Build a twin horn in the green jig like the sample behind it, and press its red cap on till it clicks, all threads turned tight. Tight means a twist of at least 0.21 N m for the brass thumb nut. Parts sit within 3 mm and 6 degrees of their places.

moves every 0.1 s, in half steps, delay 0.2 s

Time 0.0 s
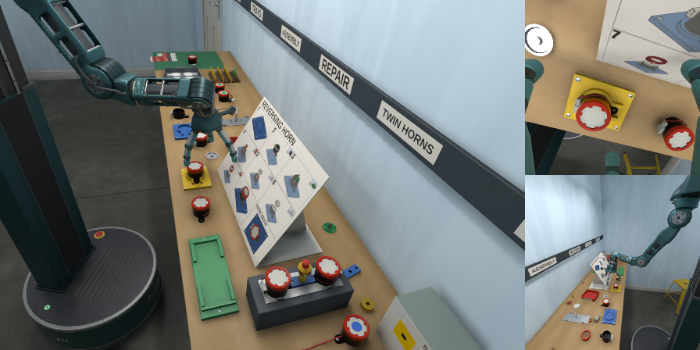C537 R470646468509600501511500401148t500416653i573542653m427542653e402588462

hold
R498488512t500506500i495497500m505497500
R497472530500498498500t500512500i490494500m510494500
R496452556502494492500i490494500m510494500
R495436580503490486500t500509500i491495500m509495500
R498432596503486480500t500506500i491495500m509495500
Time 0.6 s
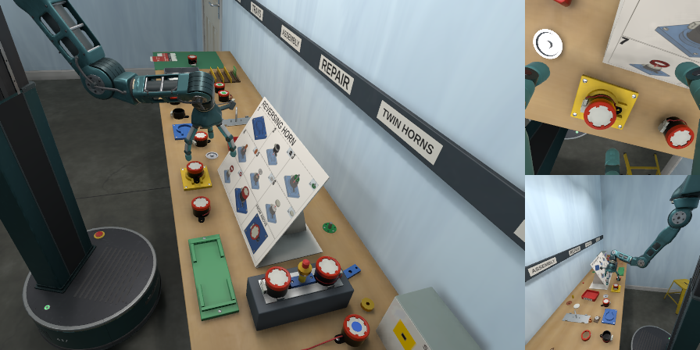C537 R470641472510599501513500401135t500424653i566538653m434538653e402588463

R504436600505482478500t500505500i491495500m509495500
R510438602505480478500t500505500i491495500m509495500
R514440603505478480500t500506500i491495500m509495500
R516442603505478486500t500508500i490495500m510495500
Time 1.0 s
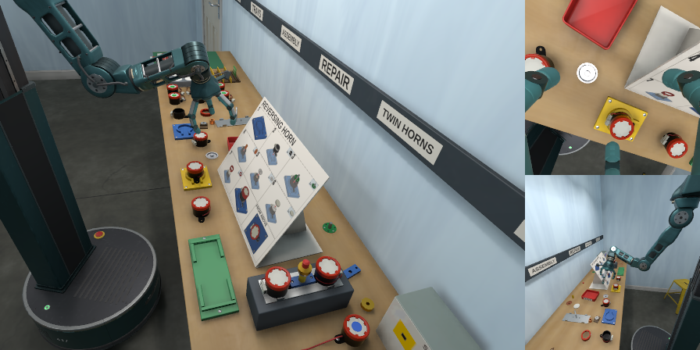C537 R471625496527596507526499403111t500433653i554531653m446531653e398591472

R518442607504480492500t500508500i490494500m510494500
R520442609502480496500t500508500i490494500m510494500
R522444609502480498500t500508500i490494500m510494500
R522444609502480500500t500508500i490494500m510494500
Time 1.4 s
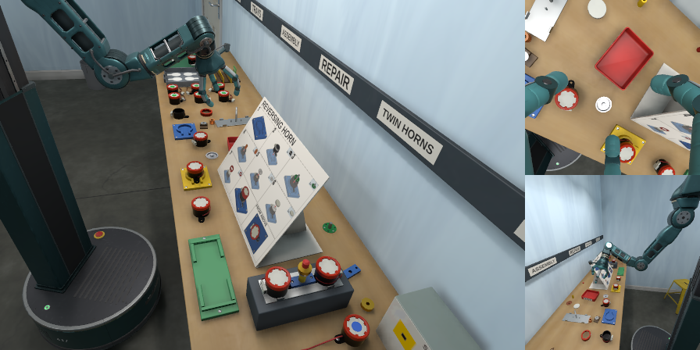C537 R475612519532594513541499409088t500442653i543525653m457525653e405586481

R520442609502480502500t500508500i495497500m505497500
R520442609500482502500t500510500i496498500m504498500
R520442609500486500500t500512500
R520444605502488498500t500504499i492495498m508495498
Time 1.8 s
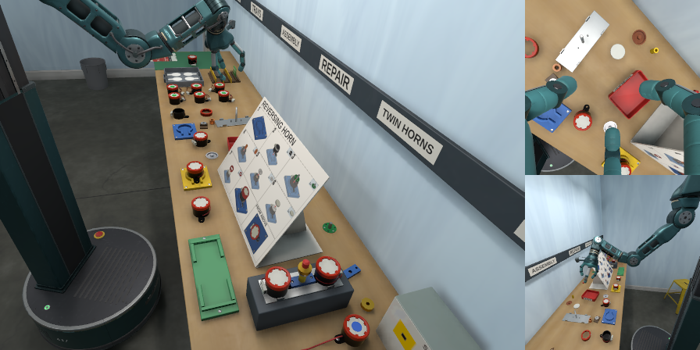C537 R479600543529594518553500415069t500452653i535520653m465520653e417573494

R518450599502492500500t500514496i479488492m521488492
R515460579502496500500t500502499i499499499m501499499
R510470554t500502501i506503502m494503502
R505484528i512507504m488507504
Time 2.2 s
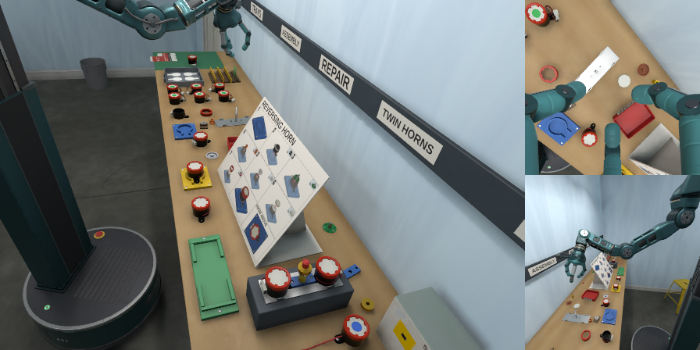C537 R483589564527594520558500419040t500465651i521512649m479512649e424556507

hold
R500500500
hold
hold
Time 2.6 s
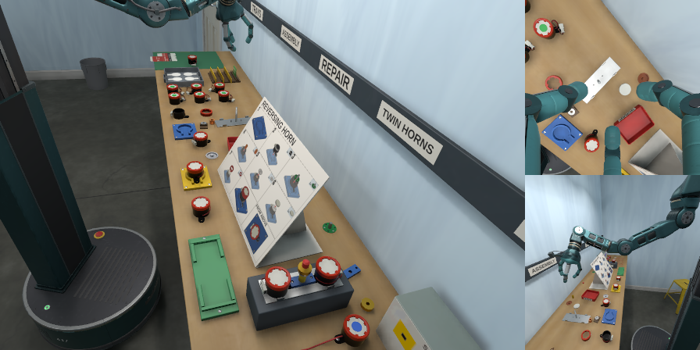C537 R484587568528594520559500419059t500462653i533519653m467519653e424553509

R500502500
R500510500e500508500
R500522498e500520500
R500532498e500532500
R500538500e500538500
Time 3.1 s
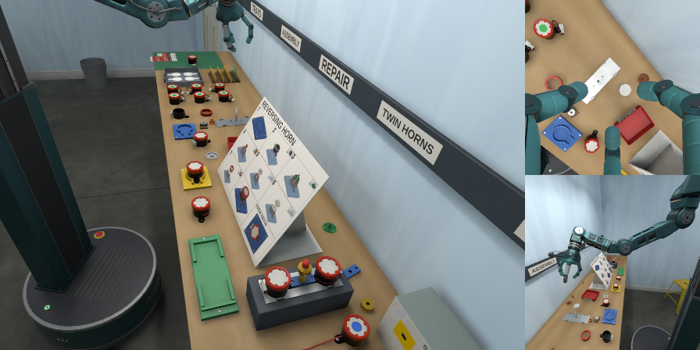C537 R484589568528594520559500419060t500462653i533519653m467519653e424555509

R500546500e500542500
R500548500e500542500
R500542500e500540500
R500536500e500538500
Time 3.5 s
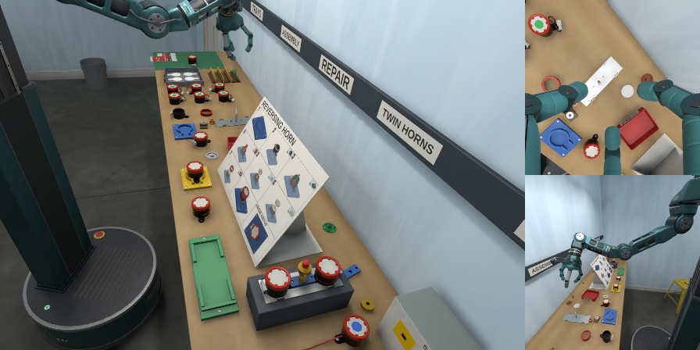C537 R484598568528594520559500419060t500462653i533519653m467519653e424564509

R500534500e502536502
R500538500e500538500
R500538500e500538500
R500536500e500538500
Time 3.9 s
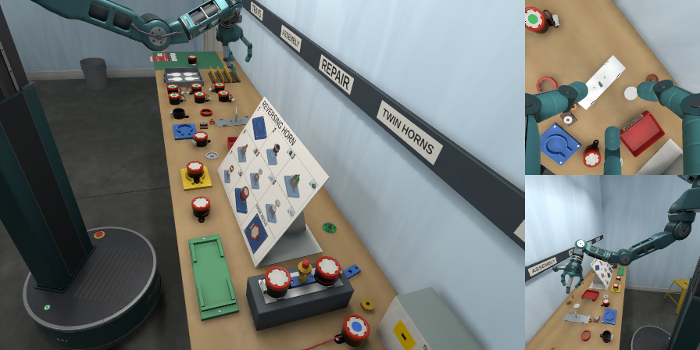C537 R484607568528594520559500419060t500462653i533519653m467519653e424572509

R500538500e500538500
R500536500e500536500
R500534500e500536500
R500538500e500538500
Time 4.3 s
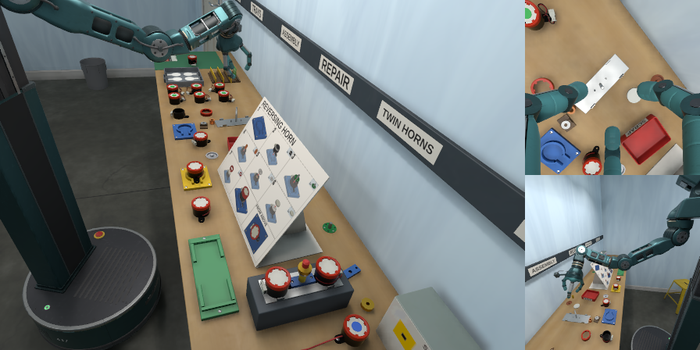C537 R484615568528594520559500419060t500462653i533519653m467519653e424580509

R498538498e500538500
R498532498e500534500
R500530500e502532500
R500536500e502534502
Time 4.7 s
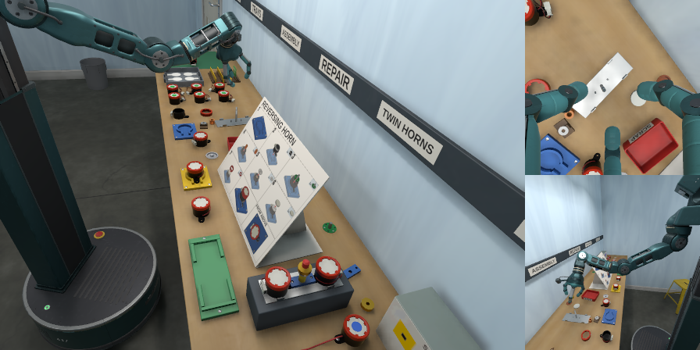C537 R484623568528594520559500419060t500462653i533519653m467519653e424588509

R500534500e502534502
R500534500e502534502
R500534500e502536500
R500538500e500538500
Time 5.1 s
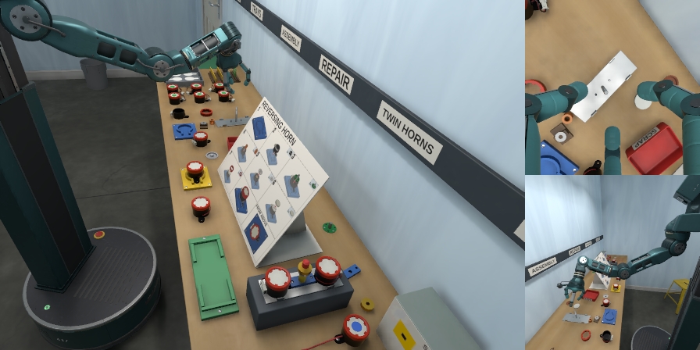C537 R484630568528594520559500419060t500462653i533519653m467519653e424594509

R500538500e500536500
R500534500e502534500
R500526500e502532502
R500516500e502526502
